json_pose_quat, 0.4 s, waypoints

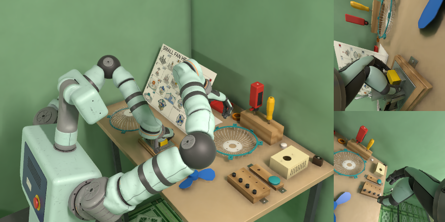R 567 -154 311, 0 0 -100, 94 -35 0, 44, tips 13 11 105, 20 67 106, 5 67 105. L 525 134 48, 0 53 -85, -100 -1 0, 28, tips 13 -11 104, 12 -68 105, 5 -37 62. Base. Camera -107 -972 1006, 43 72 -54, 84 -54 -5
{"right": {"position": [0.567, -0.154, 0.311], "rotation": [0.001, -0.821, -0.571, -0.001], "gripper": 0.044, "thumb": [0.013, 0.011, 0.105], "index": [0.020, 0.067, 0.106], "middle": [0.005, 0.067, 0.105]}, "left": {"position": [0.525, 0.134, 0.048], "rotation": [0.193, -0.682, 0.678, 0.194], "gripper": 0.028, "thumb": [0.013, -0.011, 0.104], "index": [0.012, -0.068, 0.105], "middle": [0.005, -0.037, 0.062]}, "base": [0.000, 0.000, 0.000]}

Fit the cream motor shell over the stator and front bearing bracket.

{"left": {"position": [0.525, 0.138, 0.089], "rotation": [0.189, -0.683, 0.679, 0.193], "gripper": 0.029, "thumb": [0.012, -0.011, 0.104]}}
